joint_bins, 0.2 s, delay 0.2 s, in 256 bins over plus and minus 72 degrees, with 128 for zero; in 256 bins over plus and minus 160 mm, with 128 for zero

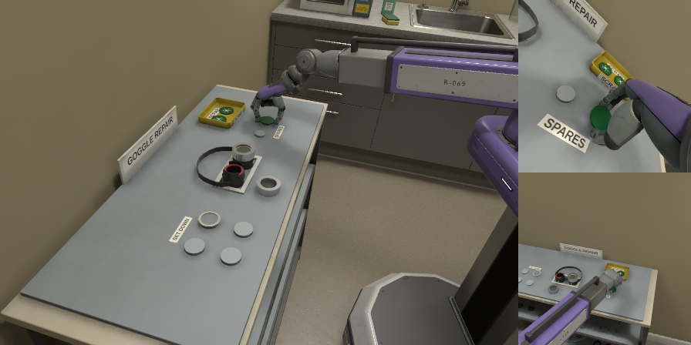R joints 33 81 110 14 -46 -24, 651 -331 868, 0 0 -100, 96 -26 0, 44, tips 15 16 122, 24 75 123, 6 76 123, -8 30 73, -17 31 65. Torso joints 663. Base. Camera 686 752 1467, -2 -80 -60, -100 -2 5

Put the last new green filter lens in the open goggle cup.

128 128 128 128 128 128 79 128 128 128 128 128 128 128 128 128 128 128 128 128 128 128 128 128 128 128
